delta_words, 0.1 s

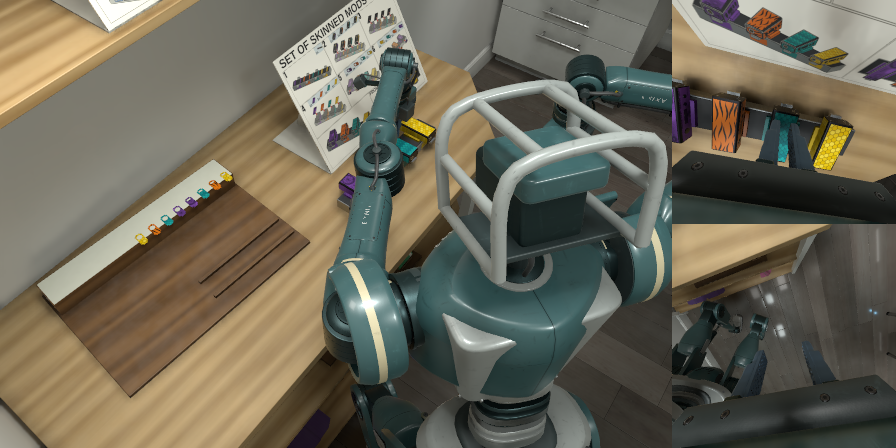R 398 872 791, 0 100 0, 69 0 72, 50. L 102 1004 1010, 0 100 1, 62 0 79, 13. Base. Camera 1876, -2 80 60, 100 3 0

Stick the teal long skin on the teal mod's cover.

R right 0 L down 1 B500500500
